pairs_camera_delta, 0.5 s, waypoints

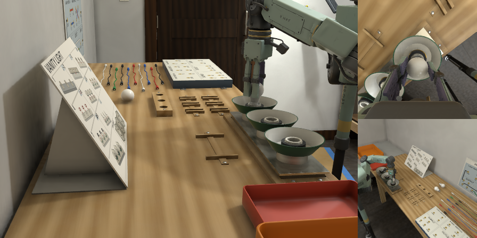R 225 -88 1192, -1 95 31, 58 -25 77, 45. Base. Camera 1253, 1 -95 -31

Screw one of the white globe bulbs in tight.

position x=+1 y=+0 z=+0 rotation rx=+0.4 ry=-48.1 rz=-15.8 grip=+12 | base forward=+0 left=+0 turn_left=+0.0
